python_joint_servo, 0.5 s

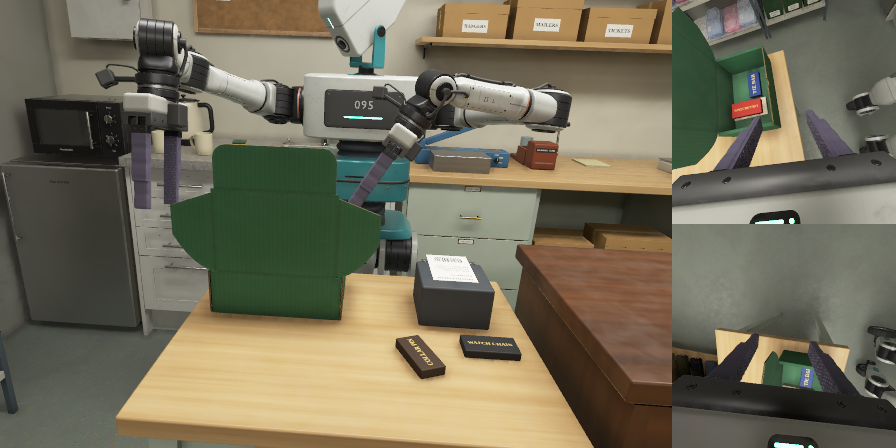R joints 109 34 -101 51 -81 88 -70, 646 -330 192, 20 0 -98, -98 5 -20, 84. L joints 97 34 -85 99 105 -66 -30, 483 2 165, 10 -53 -84, -99 3 -13, 75. Torso joints 383. Base. Camera 1373 22 417, -94 -6 -32, -8 100 3
right.servo_j([1.903, 0.589, -1.765, 0.891, -1.411, 1.543, -1.226])
right.gripper.move(0.084)
left.servo_j([1.686, 0.599, -1.482, 1.725, 1.834, -1.157, -0.520])
left.gripper.move(0.075)
torso.move(0.383)
base.move(0.000, 0.000, 0.000)

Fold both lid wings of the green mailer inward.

right.servo_j([1.901, 0.591, -1.764, 0.892, -1.411, 1.538, -1.228])
left.servo_j([1.640, 0.573, -1.458, 1.286, 1.899, -1.182, -0.882])
